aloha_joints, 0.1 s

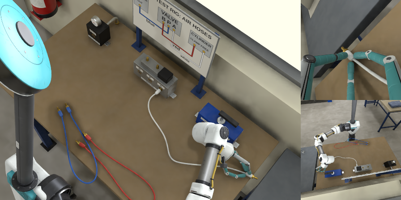R joints 121 59 -93 82 -135 102 89, 718 -579 19, 19 -73 -65, -17 63 -76, 15, tips 0 -14 200, 12 6 199, -12 7 200. Torso joints 136. Base. Camera 82 -546 1556, 36 28 -89, 66 -75 3
[2.109, 1.027, -1.628, 1.435, -2.352, 1.783, 1.557, 0.09, 0.000, -0.014, 0.200, 0.012, 0.006, 0.199, -0.012, 0.007, 0.200, 0.136, 0.000, 0.000, 0.000]

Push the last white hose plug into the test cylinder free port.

[2.097, 1.029, -1.629, 1.438, -2.354, 1.775, 1.567, 0.04, 0.000, -0.009, 0.200, 0.008, 0.004, 0.199, -0.008, 0.005, 0.199, 0.136, 0.000, 0.000, 0.000]
